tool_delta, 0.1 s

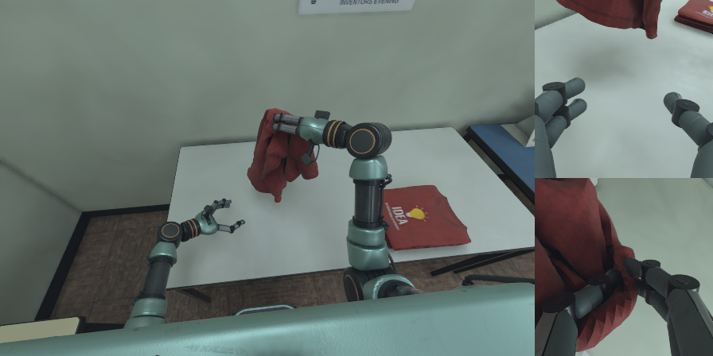R 33 378 447, -72 34 61, -64 -66 -39, 2, tips 0 -10 146, 12 7 147, -12 12 148. L -126 719 351, 71 44 55, 62 -1 -79, 78, tips 0 49 146, 12 -46 147, -12 -46 147. Base. Head -6 54. Camera 879, 0 81 58, 100 0 0

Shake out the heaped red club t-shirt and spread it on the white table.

R500500499500500500498t500532480i500474485m500472485 L517529536500518500488t500492500i500504500m500504500 B500500500
